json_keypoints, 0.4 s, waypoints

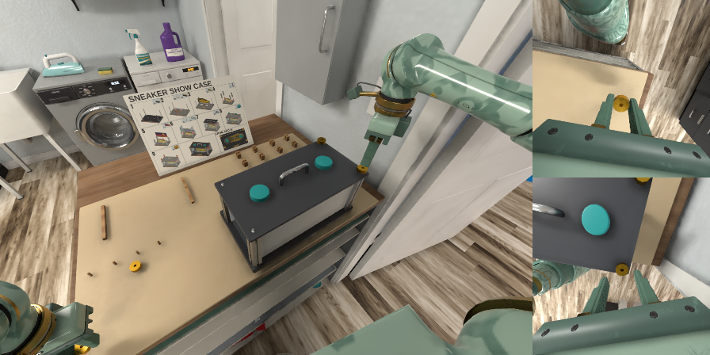R 417 -407 1099, 0 0 -100, 60 -80 0, 44. L 297 285 915, 0 0 -100, -16 99 0, 26. Base. Head -20 45. Camera 129 -28 1418, 67 -24 -70, -34 -94 0
{"right": {"points": [416.4, -407.1, 1218.7, 397.8, -381.3, 1098.7, 435.7, -432.6, 1098.7]}, "left": {"points": [296.8, 285.3, 1035.3, 293.3, 307.9, 915.3, 300.6, 262.6, 915.3]}, "base": [0.0, 0.0, 0.000], "head": [-0.351, 0.779]}

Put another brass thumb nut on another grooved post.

{"right": {"points": [416.6, -407.5, 1218.5, 397.9, -381.6, 1098.5, 435.9, -432.9, 1098.5]}, "left": {"points": [314.2, 170.1, 1116.4, 312.4, 180.1, 996.5, 315.5, 160.3, 996.4]}, "base": [0.0, -0.1, 0.000], "head": [-0.349, 0.779]}
